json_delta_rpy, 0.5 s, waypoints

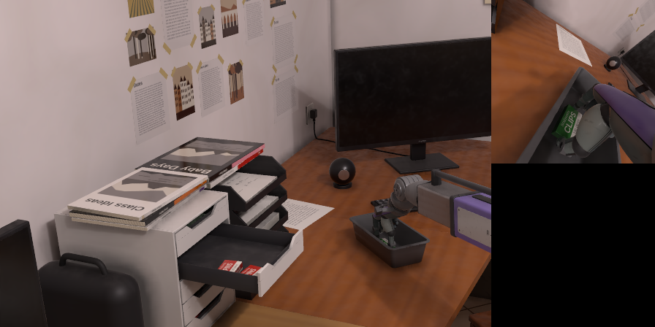R 565 -509 -1, -1 0 -100, 72 -70 0, 31, tips 16 11 122, 15 80 123, 7 33 70, -8 29 64, -17 31 56. Camera 82 1229 846, 44 -84 -31, -89 -45 -6

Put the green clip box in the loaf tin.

{"arm": {"position": {"x": -0.5, "y": -0.2, "z": -4.7}, "rotation": {"roll": 0.5, "pitch": 0.1, "yaw": 0.0}, "grip": 0.35, "thumb": {"thumb_x": -0.1, "thumb_y": -0.7, "thumb_z": -0.1}, "index": {"index_x": 0.0, "index_y": 1.6, "index_z": 0.0}, "middle": {"middle_x": 0.0, "middle_y": 0.1, "middle_z": 0.0}, "ring": {"ring_x": -1.0, "ring_y": 0.0, "ring_z": 0.0}, "little": {"little_x": 0.6, "little_y": 0.0, "little_z": 0.6}}}
